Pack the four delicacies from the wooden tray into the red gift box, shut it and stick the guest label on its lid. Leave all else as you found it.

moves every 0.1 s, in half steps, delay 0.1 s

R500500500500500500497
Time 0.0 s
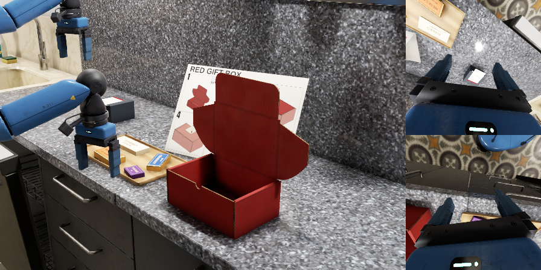C521 R435629525500600500412500547094e367585487 L398575635500600500412500547094e338541588

R500496508503496500500 L491508508505504494500
R503488524506488500492 L473518519513512485494
R505480539509480502500 L448532529512520487500
R506474553511474502494 L427542537505526494490
R508472563516470501500 L416548540501530501500
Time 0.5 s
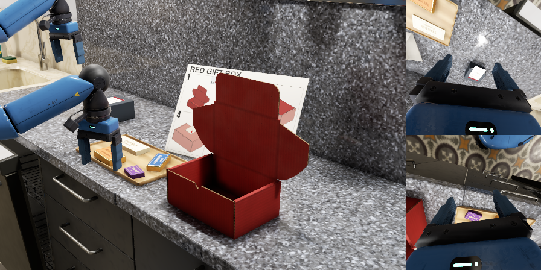C521 R436626532499600505407497537080e369585489 L390580639508599507418503557094e331550587

R508472566517468502495 L412550539500532506486
R509470565516468503500 L411548536499532507500
R509470565514470502494 L408544534499530507492
R508470563516470501500 L405542531499530507500
R506468562517468502500 L405542528498532506496
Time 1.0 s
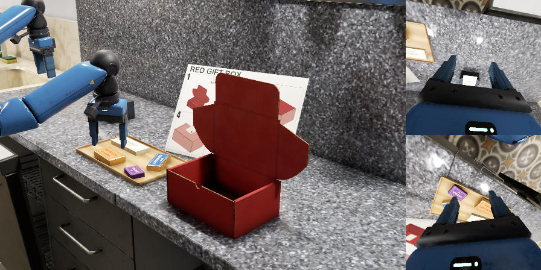C521 R439618550494598518401492507069e379585495 L365593650505600504438500579077e316560588

R505466563517468502500 L405542528495532506500
R507468565516470501500 L404540530493530507496
R508470560516472501500 L402540528493530507500
R506474553513474501500 L404540527495532506496
R504478541510478501500 L404540524496532502500
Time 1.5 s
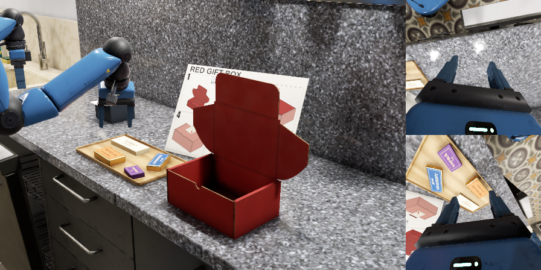C521 R440609567485594529403492476069e389582503 L338605658500600498465502594065e303565590

R502484528508484500500 L404538524499530501500
R501490514506492500500 L404538524500530500500
L402538523501532499500
R500498500 L402538523503532500500
L404538524503530500500
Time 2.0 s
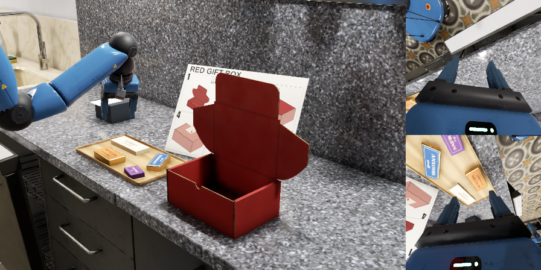C521 R441606573482593532406494467069e393581507 L311616665500600497494503600065e291569590

L404538524503530500500
L404538524503530500500
L406536521503530500500
L415530518503528500500
L431524514503522500500
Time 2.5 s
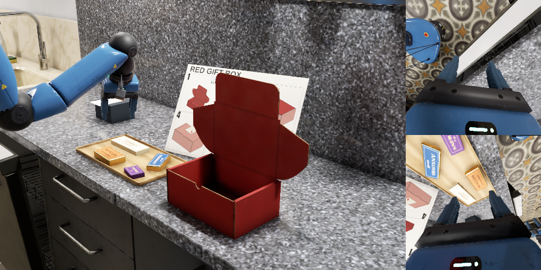C521 R441607573482593533406494467069e393581507 L285627671500600499523501597065e280569592

L452516511503514500500
L473508506503508500500
hold
hold
L501500499
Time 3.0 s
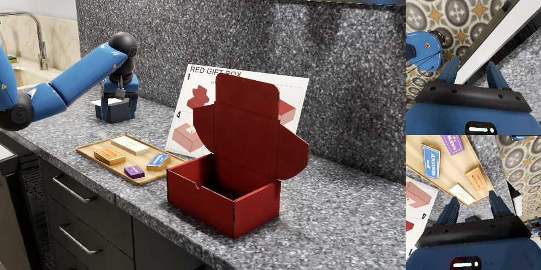C521 R441607573482593533406494467069e393581507 L275630673500600500533500594065e276568593

hold
B500498498
B501491493
B502482487
B502473481
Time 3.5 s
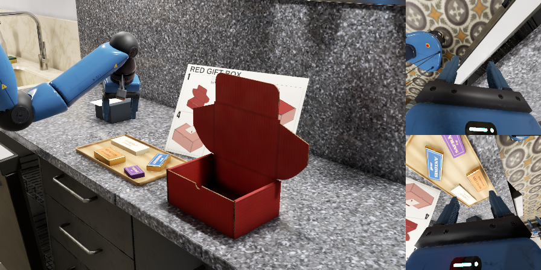C521 R443606570483593533405494468069e395581506 L280631673501600500534500594065e278569592

B502464475
B502457469
B503451465
B503446461
B503441458
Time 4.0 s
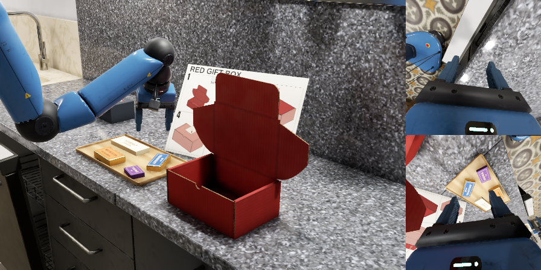C521 R472607545487593534402494479069e414581488 L321630665500600500544500590065e307569587

B502438455
B503437454
R501500496 B503436453
B503436454
B502439455
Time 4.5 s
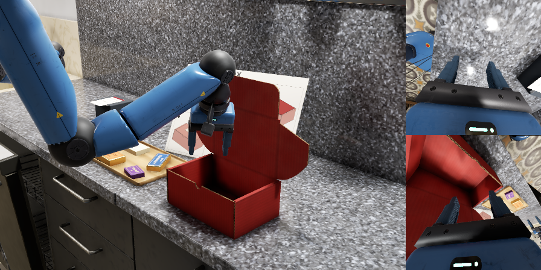C521 R509607500493593536400494496069e441581455 L382630645500600500559500580065e353569571

B503443458
B503447462
B503453466
B502460470
B502467475
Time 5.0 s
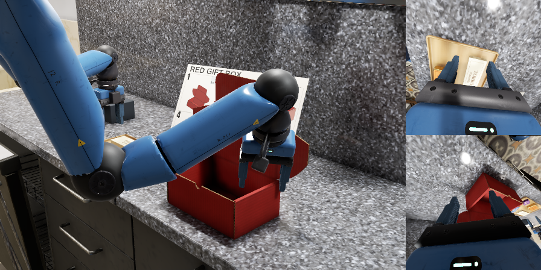C521 R534607457498593537401493511069e460581422 L429630619500600500571500571065e391569549

B502475482
B501484488
B501493495
hold
hold
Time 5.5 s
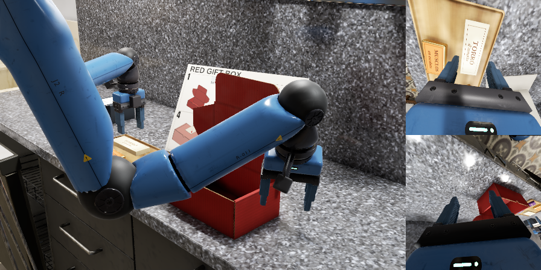C521 R541607442500593537402493516069e466581408 L444630609500600501574500567065e405569539

hold
hold
hold
R512496508503492500497 L516478488500502500500
R523488523507484498500 L526468483
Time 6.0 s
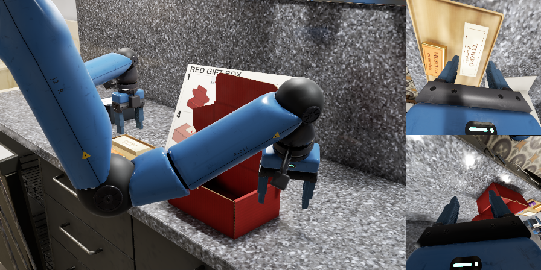C521 R540607443500593537401494516069e466581408 L444630610500600500574500567065e405569540

R533482538510476498500 L518494489500502500500
R539478546513472498500 L505524497
R542474549513468498500 L501522501
R542474549513466498484
R541472547514468499500
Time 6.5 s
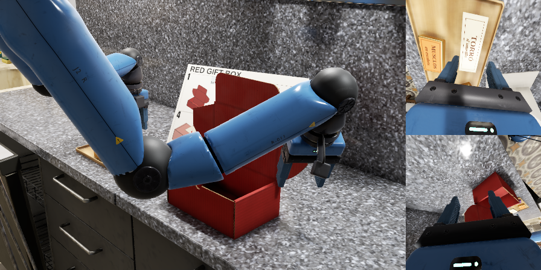C521 R551601454490589545401495488059e480575412 L447630608500600500575500566065e407569539

R539470546514468499493
R539468543513466498500 L499500499
R537468543511466499500
R532466542511468499500
R531464541511468499500
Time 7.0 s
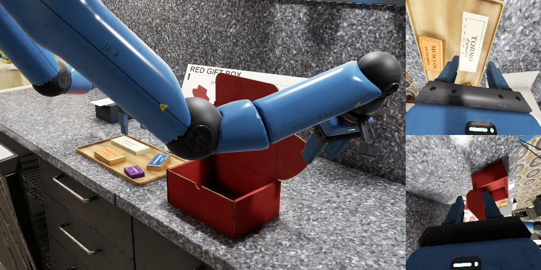C521 R561593467474583550410498457045e499561418 L447630608500600500575500566065e407569539

R526464534508470500500
R519466527507474501500
R512476519504480501500
R506482511503486500500
R502490504501492501500
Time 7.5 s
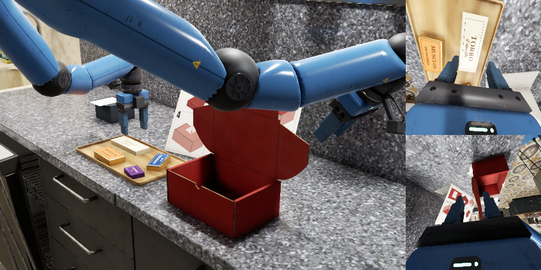C521 R567585475461579548423501436045e512544424 L447630608500600500575500566065e406569539

R501496501500498500500
hold
hold
R499500499 L486514501500500500503
L472530502500498500500
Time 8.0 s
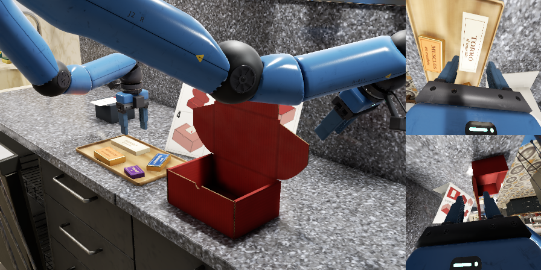C521 R567584475460579547425501434045e514541425 L447630608500600500575500566065e406569539

L477540501
L490544502
L497542500
L500536500
L500520500
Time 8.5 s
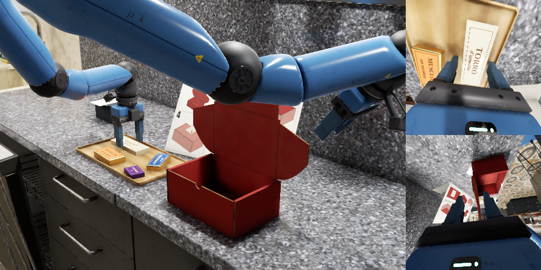C521 R567584475460579547425501434045e514542425 L443642608500600500575500567068e405569539

L500506500
hold
L499498499500500500478
hold
hold
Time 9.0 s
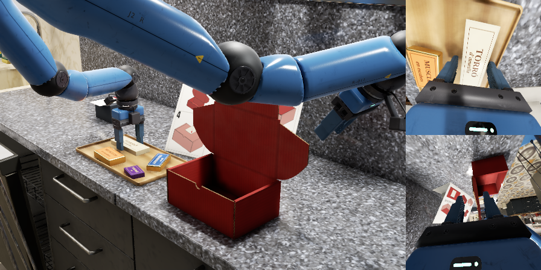C521 R567584475460579547425501434045e514542425 L443643608500600500575500567068e405569539

hold
hold
hold
hold
hold
L500476500
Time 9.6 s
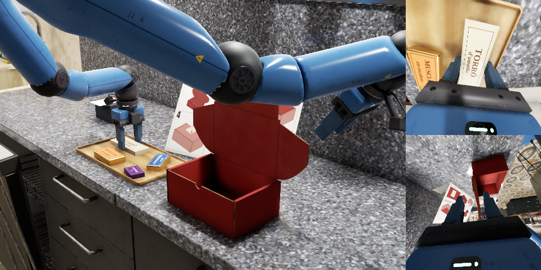C521 R567584475460579547425501434045e514542425 L443643608500600500575500567055e405569539

L501454496501500501500
L512440481503500500500
L522438460503500500500
L530448439503500500500
L538460421
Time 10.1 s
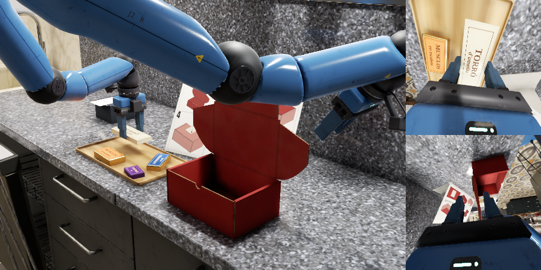C521 R567584475460579547425501434045e514541425 L446630602500600502575498567055e404572534

L544472411497502500500
L544480408493504499500
L546484407493504499500
L547486408493504499500
L547488408493504499500
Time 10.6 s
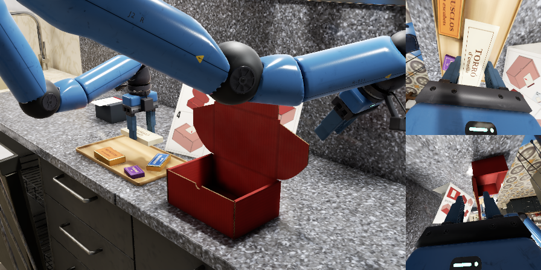C521 R567584475460579547425501434045e514541425 L458624577501600499576500565055e404578521

L549486409494504500500
L551486409497504500500
L554484412499504499500
L555484415
L556482416500500497500
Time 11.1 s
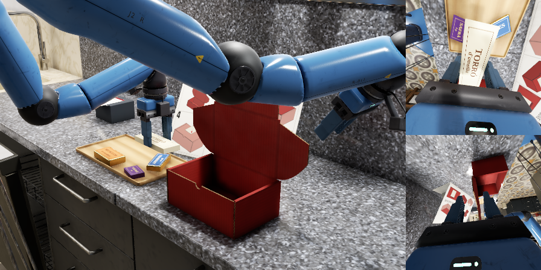C521 R567584475460579547425501434045e514541425 L473620553501600497578501562055e407579512

L558480417501500496500
L561478420502500494500
L564478423502498494500
L565478424502496494500
L566482425504496496500
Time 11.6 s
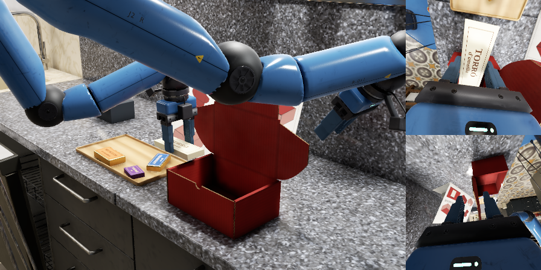C521 R567584475460579547425501434045e514541425 L489615530505600499578497563055e413578506

L569486428504496496500
L572492431501494499500
L573498433
L566510441498496506500
L554522454496496510500
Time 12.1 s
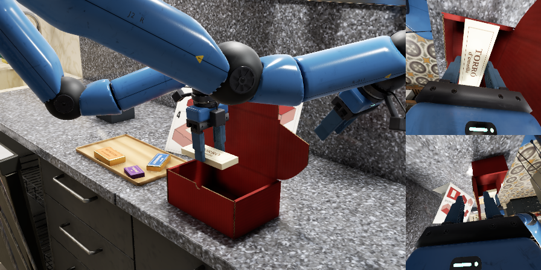C521 R567584475460579547425501434045e514542425 L509613511505600501575495566055e427572500

L532528473498498509500
L515528489
L504516498
hold
L497498500
